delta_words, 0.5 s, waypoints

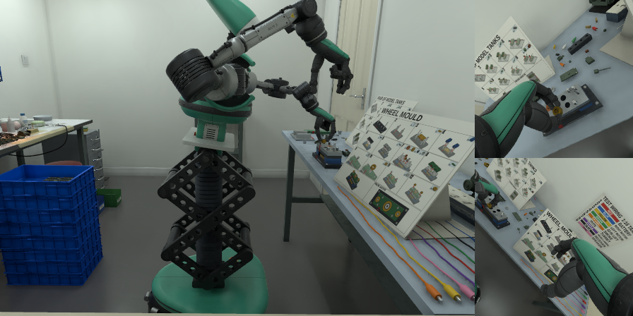R 256 39 904, 1 100 0, 96 -1 28, 68, tips 15 5 124, 23 88 125, 6 88 125, -10 40 66, -21 39 59. L 369 258 1292, 1 100 1, -100 1 -3, 14, tips 15 -30 124, 24 -59 125, 7 -60 125, -10 -43 56, -22 -42 51. Base. Camera 1164, 0 26 97, 100 -2 0

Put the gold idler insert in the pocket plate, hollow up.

R right 0 close 1t500500500i500500500l500500500 L right 12 down 16 away 12 cw 1 close 14t500491498i499504498m500504498r500500500l501500500 B500500500
